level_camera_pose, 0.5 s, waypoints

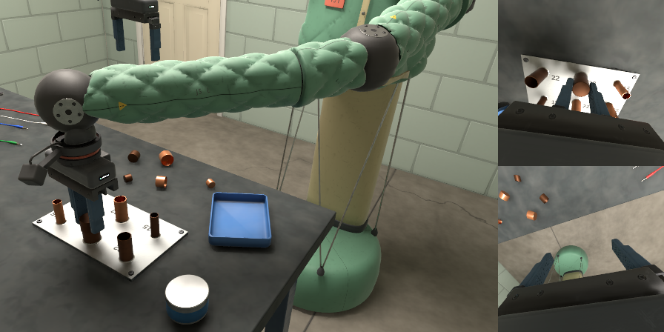R -252 251 968, 0 100 0, -83 0 56, 110. L -236 422 528, 0 100 0, -83 0 56, 29. Camera 469, 3 49 87, 100 -7 0
R437563492500600500417500556110 L441606382500600500417500556029

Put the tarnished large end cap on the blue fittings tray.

L441604382500600500417500556000
